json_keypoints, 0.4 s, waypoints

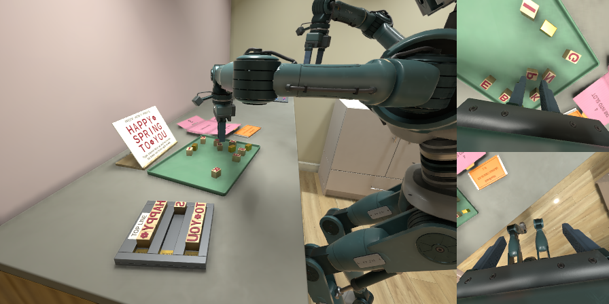R 394 -136 277, 0 0 -100, 0 -100 0, 110. L 534 244 53, 0 0 -100, 76 -65 0, 27. Base. Camera 60 784 338, 57 -70 -43, -77 -64 3
{"right": {"points": [393.7, -135.6, 396.8, 393.7, -70.7, 276.7, 393.7, -200.7, 276.8]}, "left": {"points": [533.8, 244.5, 173.4, 551.4, 229.3, 53.3, 515.8, 259.6, 53.4]}, "base": [0.0, 0.0, 0.000]}

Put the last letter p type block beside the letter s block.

{"right": {"points": [393.6, -135.5, 396.8, 393.6, -70.6, 276.8, 393.7, -200.6, 276.9]}, "left": {"points": [530.8, 247.1, 174.7, 548.7, 232.0, 54.7, 512.9, 262.1, 54.7]}, "base": [-0.2, -0.1, 0.000]}
